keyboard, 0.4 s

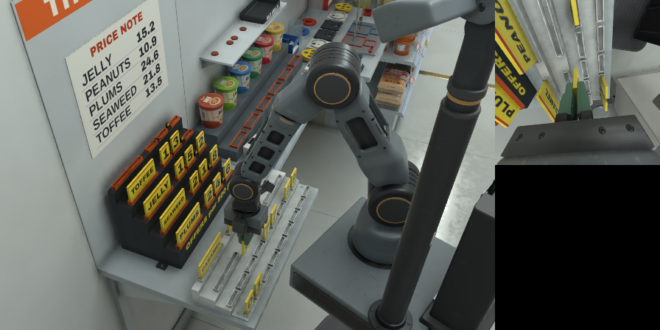R -7 970 837, -1 100 0, 92 0 -40, 5. Base. Camera 1897, 0 66 75, 100 0 0

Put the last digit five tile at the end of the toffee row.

> a32 r46 w68 x5
